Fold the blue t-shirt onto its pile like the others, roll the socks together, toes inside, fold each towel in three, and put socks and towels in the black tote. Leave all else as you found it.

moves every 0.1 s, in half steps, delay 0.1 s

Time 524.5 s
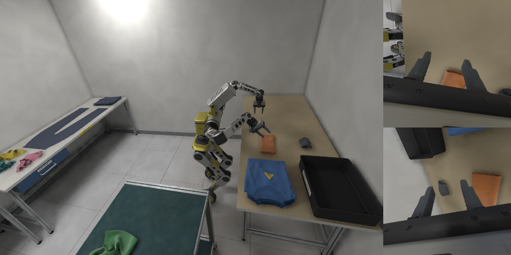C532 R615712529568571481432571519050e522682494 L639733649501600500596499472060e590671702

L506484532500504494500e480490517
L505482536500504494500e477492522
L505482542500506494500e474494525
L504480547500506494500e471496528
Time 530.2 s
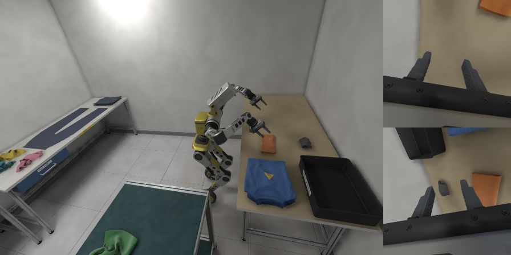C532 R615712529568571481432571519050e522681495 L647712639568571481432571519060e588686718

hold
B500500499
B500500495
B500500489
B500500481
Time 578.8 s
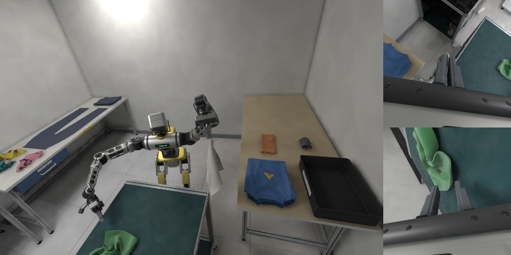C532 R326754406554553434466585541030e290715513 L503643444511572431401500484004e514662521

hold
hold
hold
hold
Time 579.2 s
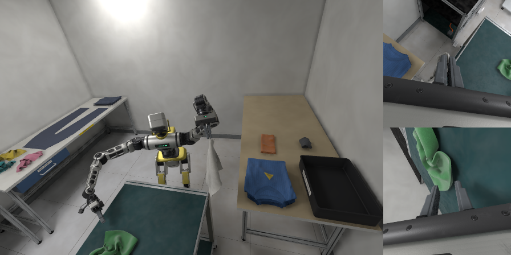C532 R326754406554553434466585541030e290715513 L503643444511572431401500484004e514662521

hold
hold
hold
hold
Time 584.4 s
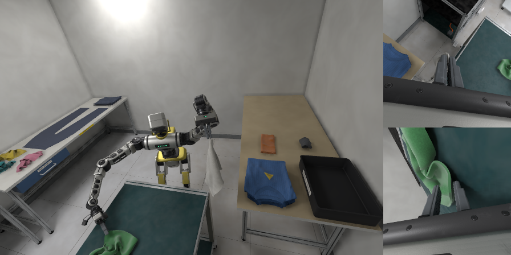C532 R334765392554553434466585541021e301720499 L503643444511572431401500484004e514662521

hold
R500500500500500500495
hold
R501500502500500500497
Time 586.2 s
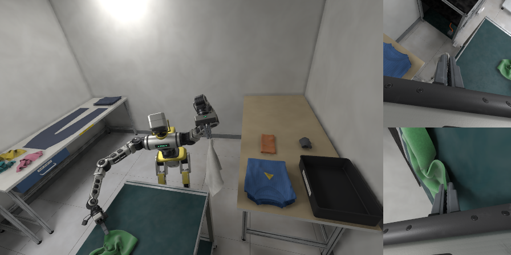C532 R334765392554553434466585541003e301720499 L503643444511572431401500484004e514662521

R499482502502502501500
R499478504503504503500
R499480504503504503500
R499480502502504501500
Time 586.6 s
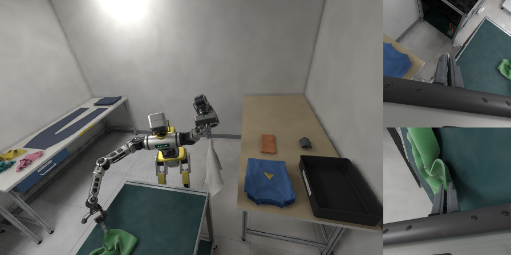C532 R334761393552554434466584543003e300717499 L503643444511572431401500484004e514662521

R499478502502504501500
R501470502504506501500
R503460503506508500500
R504456501509510501500
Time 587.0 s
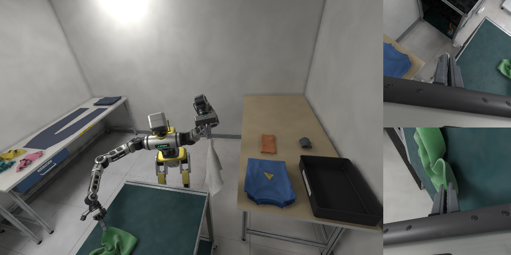C532 R334756393549556434467583546003e299713501 L503643444511572431401500484004e514662521

R504456501509510501500
R504456501506510500500
R503456503506510500500e504458501
R502456501508510500500e507460502
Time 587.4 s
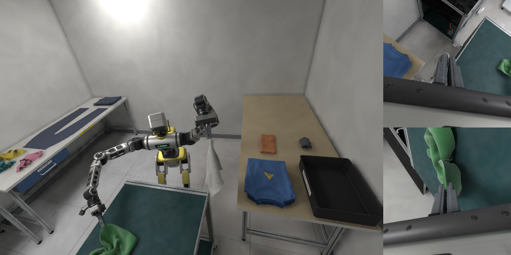C532 R335746394544560433471580553003e299705501 L503643444511572431401500484004e514662521

R504456501508510500500e509462501
R502458501506512500500e509464501
R503454503506512500500e509462503
R504448505508512498500e509462508
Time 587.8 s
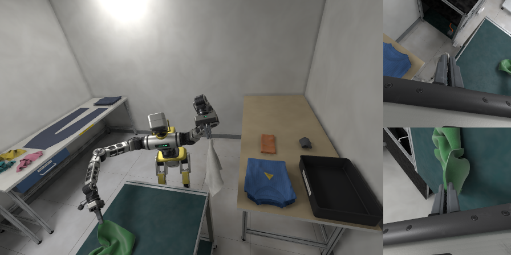C532 R335737394538564433475577559003e301697502 L503643444511572432401500484004e514662521

R507440508507514496500
R507436510507514496500
R505434511507516496500
R503436510506516494500e507474508
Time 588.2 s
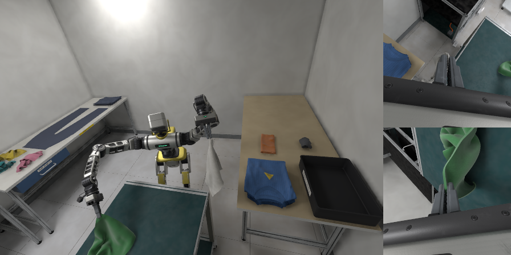C532 R337723396533566433483574565003e303688503 L503643444511572431401500484004e514662521

R505436509506516494500
R505434511506516494500
R507434510505516496500
R505436511505516496500
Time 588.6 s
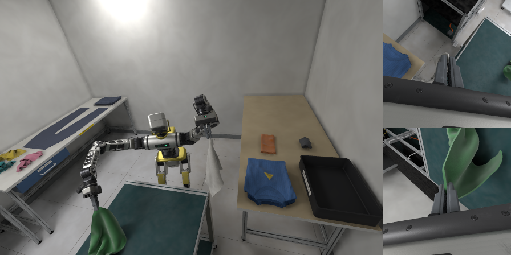C532 R338709398528568432495572569003e305682505 L503643444511572432401500484004e514662521

R505436511507516496500
R507434517506516494500
R511434522504514493500
R510436526502516493500
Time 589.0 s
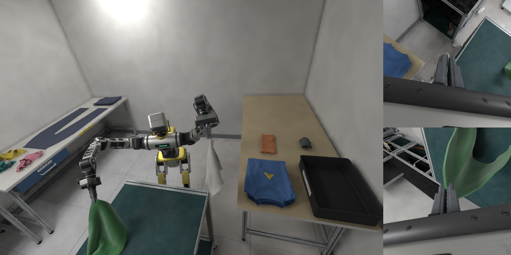C532 R339695401522570432506569572003e309675506 L503643444511572432401500484004e514662521

R510436526503516495500e512476511
R510436526505516494500e516476510
R510436524504516493500
R510434526502516493500
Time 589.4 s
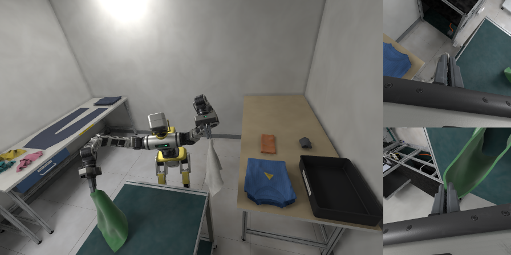C532 R341681407517571431517566573003e312669509 L503643444511572432401500484004e514662521

R510434526503516495500
R510434526505516494500
R512438526505516494500
R511446528502514493500
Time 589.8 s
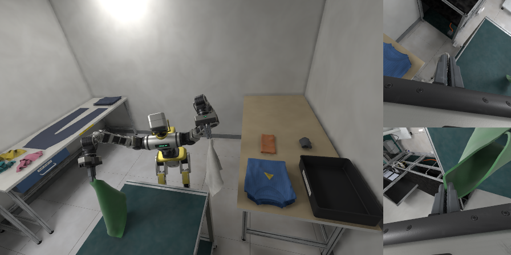C532 R343667413512572432529563572003e317663511 L503643444511572431401500484004e514662521

R512456532500512494500
R512460532500512494500
R512462532500512494500e508488512
R512462532502512493500
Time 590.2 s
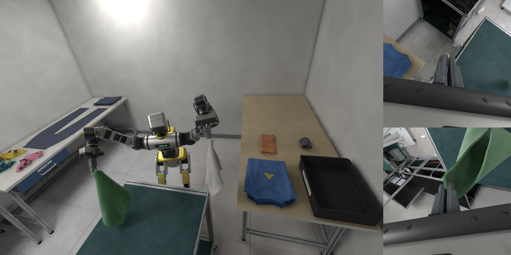C532 R346658419509572431538562569003e321658514 L503643444511572431401500484004e514662521

R510460533502512493500
R512460534500510494500
R512460534500510494500
R512460532500512494500
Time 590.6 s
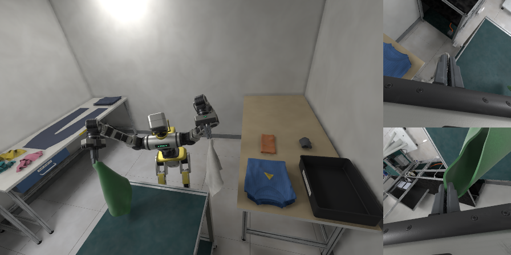C532 R348649427507572431546559566003e323655517 L503643444511572432401500484004e514662521

R511464530500512494500
R508478519
hold
hold
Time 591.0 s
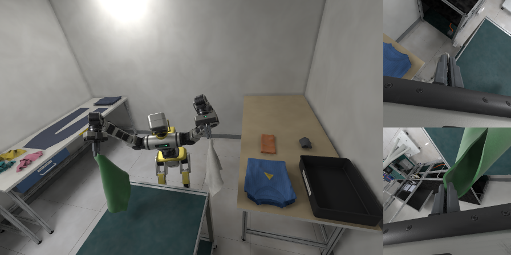C532 R350643432505572431552557563003e327652519 L503643444511572431401500484004e514662521

hold
hold
hold
hold
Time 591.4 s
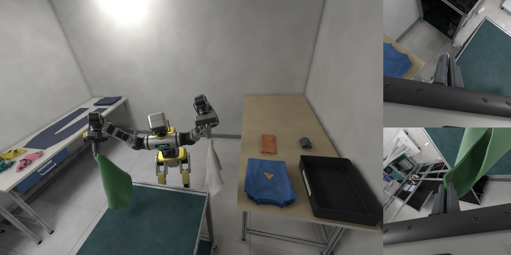C532 R350643432505572431552557563003e327652519 L503643444511572431401500484004e514662521

hold
hold
hold
hold
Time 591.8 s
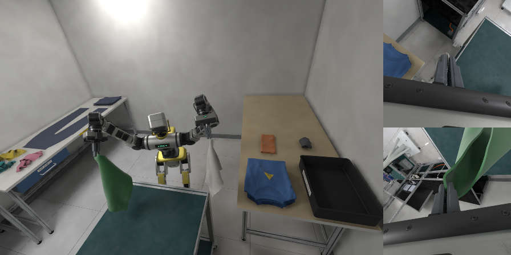C532 R350643432505572431552557563003e327652519 L503643444511572431401500484004e514662521

hold
hold
hold
hold
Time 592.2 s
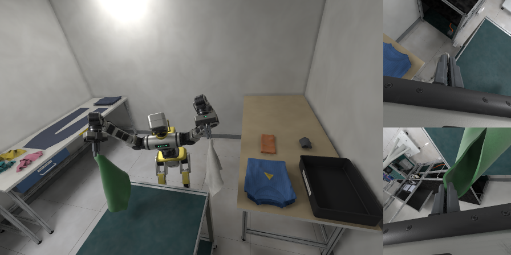C532 R350643432505572431552557563003e327652519 L503643444511572431401500484004e514662521

hold
hold
hold
hold
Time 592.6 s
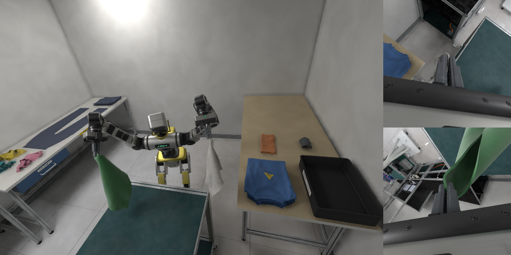C532 R350643432505572431552557563003e327652519 L503643444511572431401500484004e514662521

hold
hold
hold
hold
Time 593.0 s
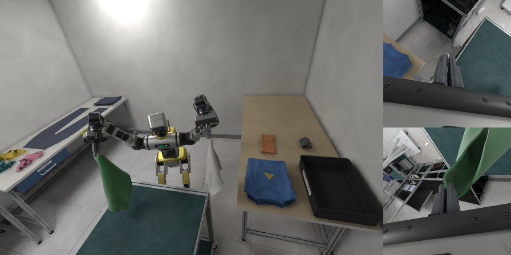C532 R350643432505572431552557563003e327652519 L503643444511572431401500484004e514662521

hold
hold
hold
hold
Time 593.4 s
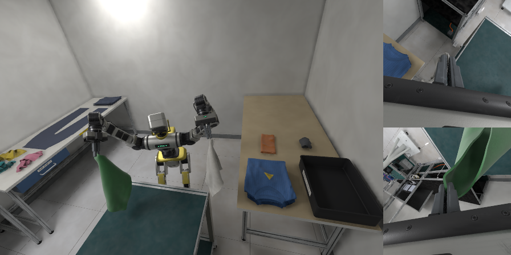C532 R350643432505572431552557563003e327652519 L503643444511572431401500484004e514662521

hold
B497500507
B492500520
B486500535
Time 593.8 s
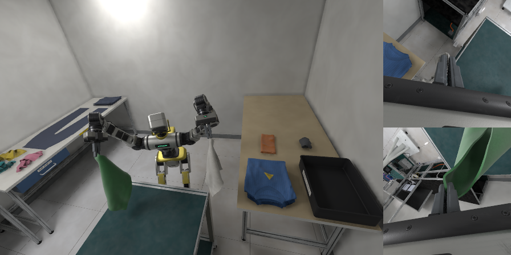C532 R352644431506572431551557564003e327652519 L505643445513572432402500482004e514662522

R503496503 L504498505 B480499548
B475499558
R502498501 L501498504 B472498566
B471498572
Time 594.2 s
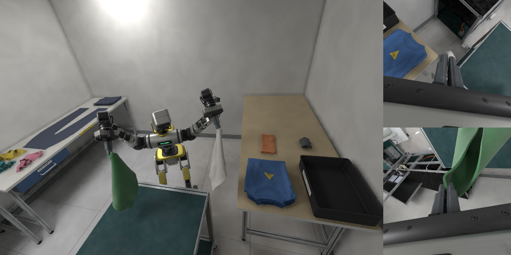C532 R372643433516572432541557571003e333652516 L521643470523572434405500468004e518662544

L501500502 B470498574
B470498573
L501500502500498500500 B471498570
B474498564
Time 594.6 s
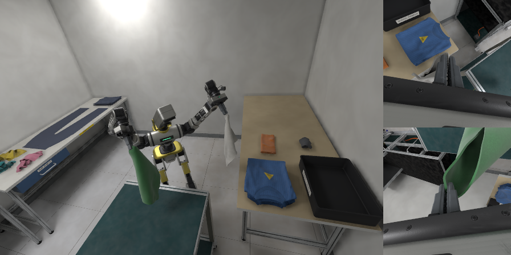C532 R400643440531572438525557578002e344652513 L537643510536572441415500448004e518662581

L499500498 B478499554
L499500496 B483499543
B488499530
R498502499 L499500496 B494500515
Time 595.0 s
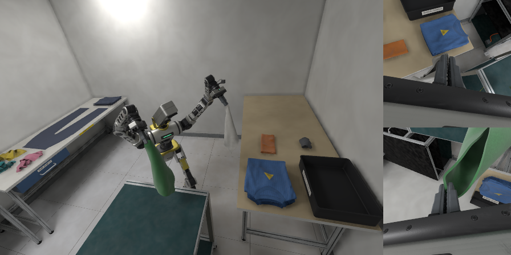C532 R418643449540572443513557581002e352652512 L542643538545572447424500435004e512662608

R495502497 L498500494 B499500505
B501500506
B500500513
L501500502500500500500 B500500521
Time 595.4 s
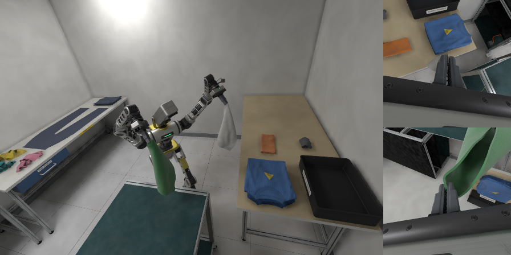C532 R420643449542572444511557581002e353652511 L543643542547572449426500433004e511662612

R503498503 L502500506 B500500528
B500500534
B500500540
B500500547
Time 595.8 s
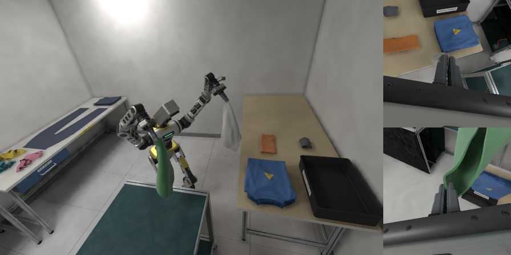C532 R433643452546572448503557582002e360652508 L547643555551572453432500427004e509662621

B500500553
R501500502 B499500557
R501500502 L501498502 B500500562
B500500567
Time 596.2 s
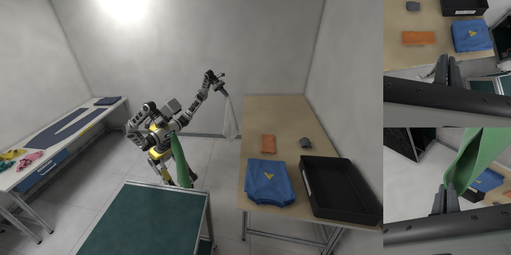C532 R455643459554572456490557581002e373652502 L551643579558572462445500417004e503662637

B500500571
B500500574
R501498502500498500500 L499500502 B500500578
B500500581
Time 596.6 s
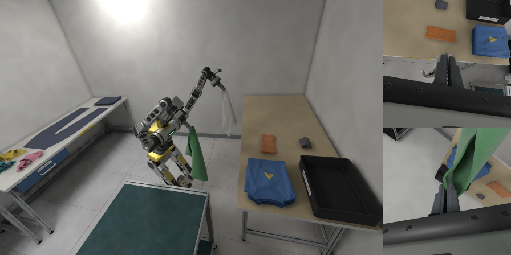C532 R483643473562572469473557577002e393652498 L550643611565572475464500407004e491662656

B500500583
B500500584
B500500584
B500500585
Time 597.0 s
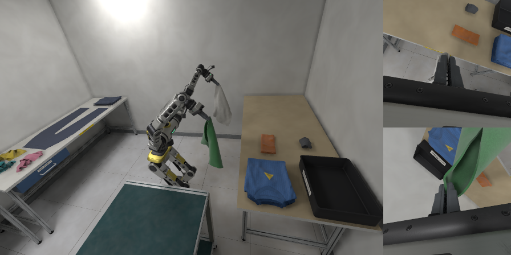C532 R510643496568572486454557568002e417652498 L541643647569572492488500401004e472662676

B500500585
B500500584
B500500583
B500500581
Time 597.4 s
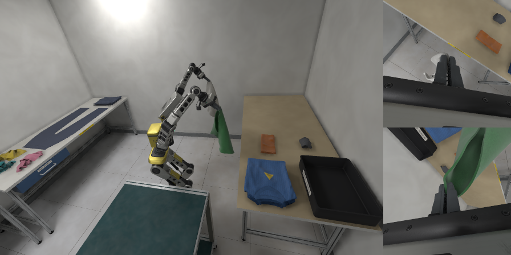C532 R531643526569572503438557554002e440652504 L522643680569572509514500401004e449662691

B500500578
B500500575
B500500572
B500500568
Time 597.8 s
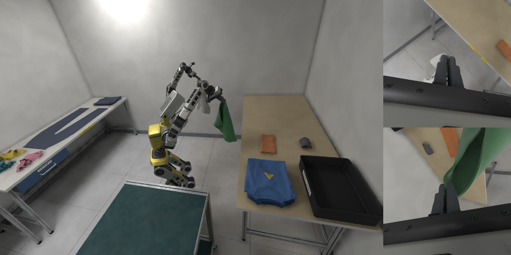C532 R542643558567572519427557538002e459652515 L498643705565572525536500407004e424662699

B500500563
R499500498 B500500559
B500500553
B500500548
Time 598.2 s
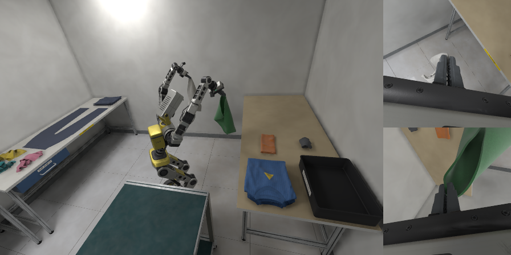C532 R546643584562572532421557524002e473652527 L476643721559572537553500415004e403662701

L501500498 B500500542
B500500535
R499500498 B500500528
L502498499 B500500522
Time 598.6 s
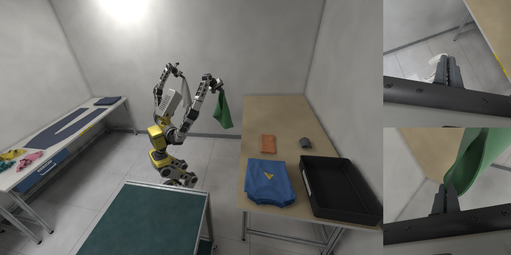C532 R546643601558572539419557514002e480652537 L460643728554572544563500422004e389662700

B500500516
R501500498 L502500499 B500500509
B502500503
B507500500
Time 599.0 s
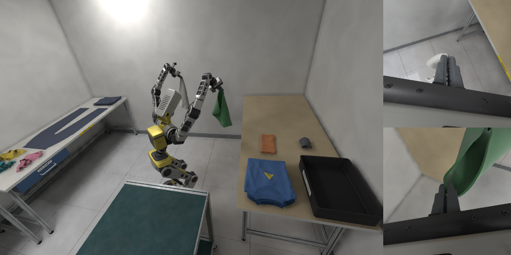C532 R545643606556572541419557511002e483652540 L455643730552572546566500425004e384662698

R500500500 B514500499
B523500500
B531500500
B539500500
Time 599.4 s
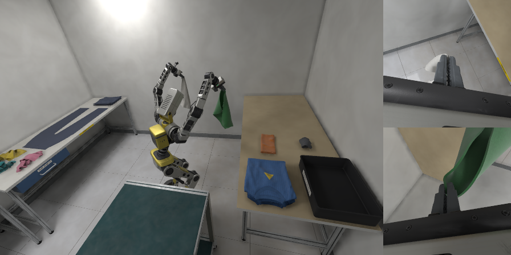C532 R551643610556572541419557511002e488652543 L461643734552572546566500425004e389662701

B545500500
B551500500
B557500500
B561500499
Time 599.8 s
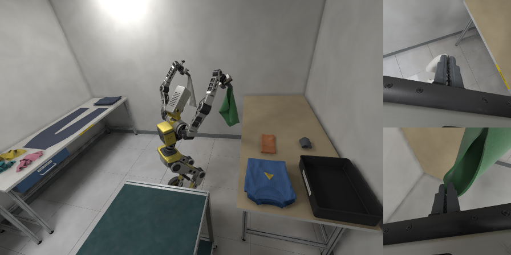C532 R569643620556572541419557511002e504652553 L478643744552572546566500425004e405662711

B565500499
B568500500
B571500500
B571500500
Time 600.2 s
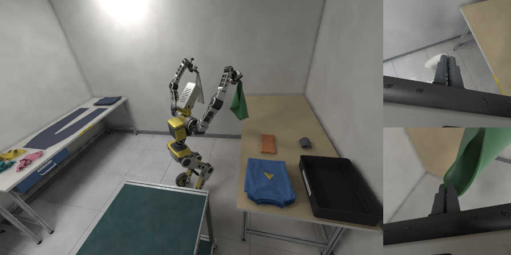C532 R594643634556572541419557511002e528652567 L503643758552572546566500425004e429662725

B571500500
B571500500
B570500499
B567500499
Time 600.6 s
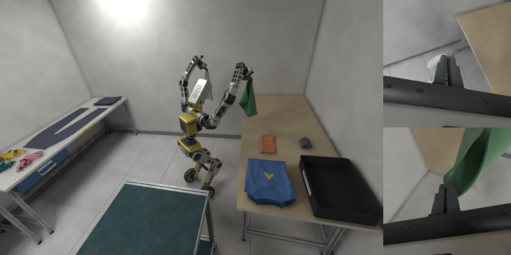C532 R620643650556572541419557511002e555652582 L530643774552572546566500425004e456662741

B562500500
B558500500
B553500500
B547500500
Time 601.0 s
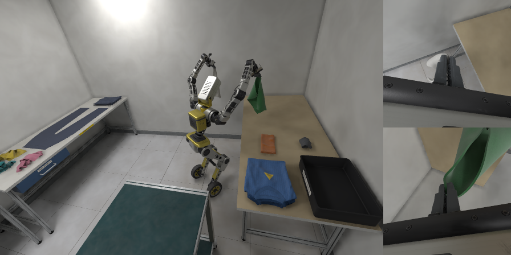C532 R643643663556572541419557512002e578652596 L553643787552572545566500424004e480662755

B541500500
B534500499
B526500499
B518500500
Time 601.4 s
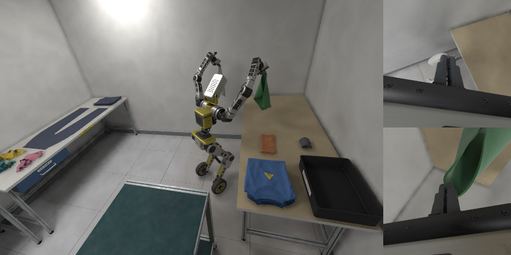C532 R658643672556572541419557512002e594652605 L568643796552572545565500424004e496662764

B510500500
B504500498
B504500491
B510500480
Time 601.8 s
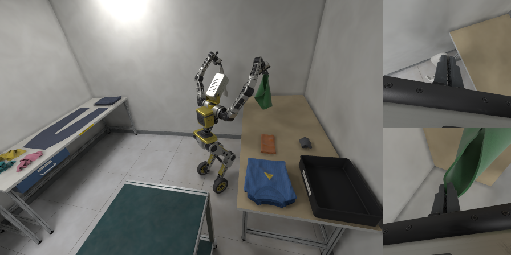C532 R661643673557572541419557512002e599652608 L572643798553572545565500424004e500662767

R504502499500502500500 L504500501 B516499468
B522499457
L504500499 B526499447
R499500498 B530499439
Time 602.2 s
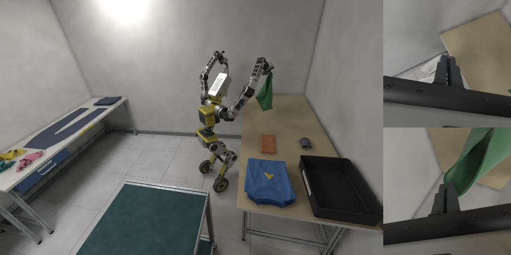C532 R669643661561572534421557521002e599652603 L593643794557572539557500418004e515662770

L504502499500502500500 B533498433
R501500498 B536497427
B538497423
B538497421
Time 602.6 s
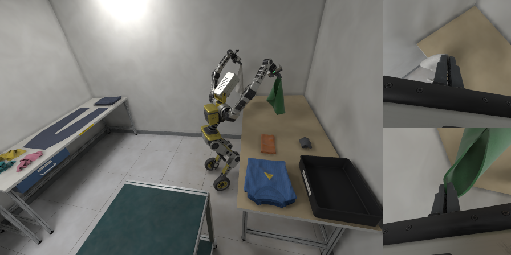C532 R679643636567572521427557537002e599652594 L633643782564572526538500408004e550662775

B538498421
B538498423
B536498426
B534497431
